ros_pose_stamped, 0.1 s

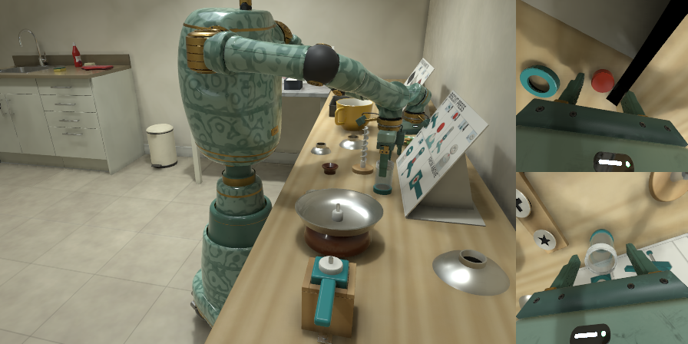R 520 -29 880, 0 -1 -100, -1 100 -1, 84. L 568 299 822, -1 0 -100, -93 -36 1, 62. Base. Camera 625 -1122 1318, -40 83 -39, 91 42 -4
right_pose: {position: {x: 0.5196, y: -0.0287, z: 0.8798}, orientation: {x: -0.004, y: 1.000, z: -0.005, w: 0.002}}
right_gripper: {position: 0.0840}
left_pose: {position: {x: 0.5683, y: 0.2987, z: 0.8220}, orientation: {x: 0.825, y: -0.565, z: -0.005, w: 0.003}}
left_gripper: {position: 0.0619}
base: {forward: 0.0000, left: 0.0000, turn_left: 0.000}

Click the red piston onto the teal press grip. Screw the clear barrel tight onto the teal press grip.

right_pose: {position: {x: 0.5197, y: -0.0287, z: 0.8804}, orientation: {x: -0.004, y: 1.000, z: -0.005, w: 0.003}}
left_pose: {position: {x: 0.5679, y: 0.2983, z: 0.8182}, orientation: {x: 0.826, y: -0.564, z: -0.004, w: 0.002}}
base: {forward: 0.0002, left: 0.0000, turn_left: 0.000}
